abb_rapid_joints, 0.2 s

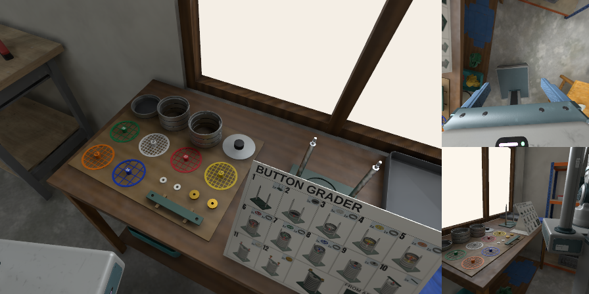R joints 10 11 0 133 0 36 -10, 403 -59 260, 0 0 -100, 0 -100 0, 110. Torso joints 588. Base. Camera 386 78 753, -5 62 -78, 99 10 2
MoveAbsJ [9.7,11.2,-0.2,132.7,0.1,36.2,-9.9], vmax, fine, tool0;
g_MoveTo 110.0;
Set_torso [588.1];
Set_base [0.0,0.0,0.0];

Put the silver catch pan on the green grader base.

MoveAbsJ [9.6,11.3,-0.1,132.6,0.1,36.2,-9.8], vmax, fine, tool0;
Set_base [12.4,0.6,6.0];
